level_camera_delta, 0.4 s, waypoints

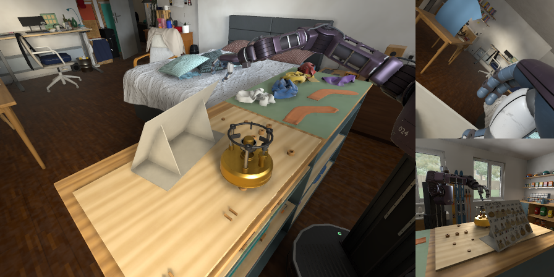R 43 266 821, -38 89 24, -76 -45 47, 40, tips 13 13 104, 20 65 105, 5 65 105, -8 33 55, -18 33 50. Base. Camera 573, -1 58 82, 100 1 0

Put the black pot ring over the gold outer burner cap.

R487535509500500500501t500500500i500500500m500500499r500500500l501500500 B500500500
